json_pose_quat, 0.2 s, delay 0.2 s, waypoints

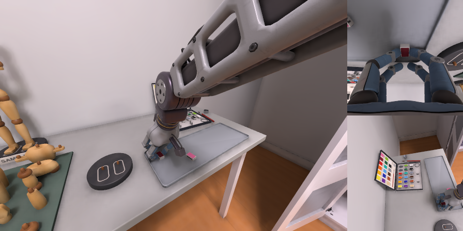R 595 376 27, 25 35 -90, -82 57 0, 15, tips 18 -15 146, 18 16 146, -18 12 145, -18 -13 145. Base. Head 18 24. Camera 300 219 303, 87 29 -40, 31 -95 0
{"arm": {"position": [0.595, 0.376, 0.027], "rotation": [0.197, -0.452, 0.864, 0.101], "gripper": 0.015, "thumb": [0.018, -0.015, 0.146], "index": [0.018, 0.016, 0.146], "middle": [-0.018, 0.012, 0.145], "ring": [-0.018, -0.013, 0.145]}, "base": [0.000, 0.000, 0.000], "head": [0.318, 0.413]}

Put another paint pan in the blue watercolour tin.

{"arm": {"position": [0.595, 0.375, 0.034], "gripper": 0.000, "thumb": [0.018, -0.001, 0.140], "index": [0.018, -0.004, 0.137], "middle": [-0.018, -0.003, 0.138], "ring": [-0.018, 0.002, 0.138]}}
